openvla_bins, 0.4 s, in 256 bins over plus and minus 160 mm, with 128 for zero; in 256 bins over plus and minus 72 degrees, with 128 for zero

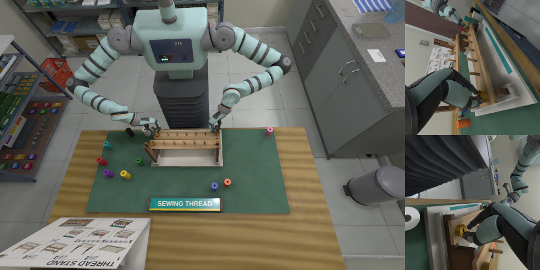R -238 -13 941, 26 74 61, 89 -44 15, 2, tips 13 29 104, 13 50 105, 6 37 62. L 70 -18 929, 18 77 61, 91 -37 18, 2, tips 13 -29 105, 13 -49 105, 6 -36 62. Base. Camera 913, -5 -48 -88

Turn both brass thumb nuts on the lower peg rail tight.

128 130 131 125 96 66 6 128 128 128 128 128 128 128 128 128 128 132 129 123 93 63 7 128 128 128 128 128 128 128 128 128 128 128 128
